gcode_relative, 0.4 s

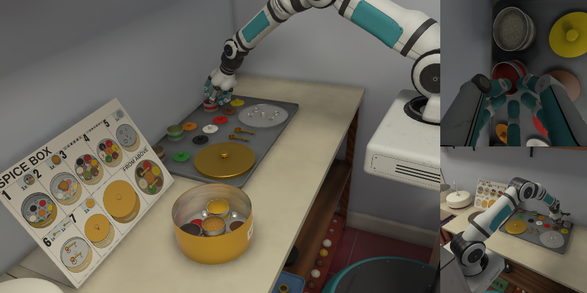R 829 -148 65, 49 -7 -87, -61 68 -40, 22, tips 0 -19 147, 19 -6 147, 11 15 147, -11 15 146, -18 -6 147. Base. Camera 1 960 708, 51 -68 -53, -83 -55 -9

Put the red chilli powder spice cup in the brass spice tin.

G91 G1 X0.8 Y-4.0 Z-22.2
